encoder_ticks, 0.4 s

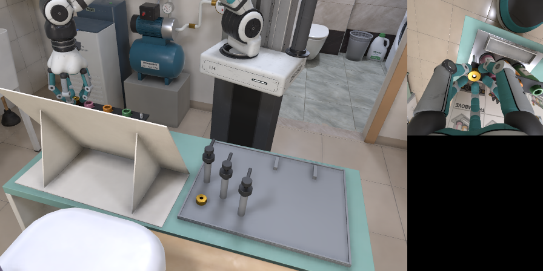R joints 29 33 86 0 60 -97, 585 -289 134, 0 0 -100, 38 93 0, 32, tips 0 -24 147, 23 -7 146, 14 19 146, -14 19 146, -23 -8 146. Torso joints 693. Base. Camera 1134 447 634, -71 -38 -60, -50 86 5
2377,2428,3031,2050,2731,946,32,0,-24,147,23,-7,146,14,19,146,-14,19,146,-23,-8,146,693,0,0,2048

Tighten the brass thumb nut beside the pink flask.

2377,2430,3035,2049,2722,552,32,0,-24,147,23,-7,146,14,19,146,-13,19,146,-23,-8,146,693,0,0,2048
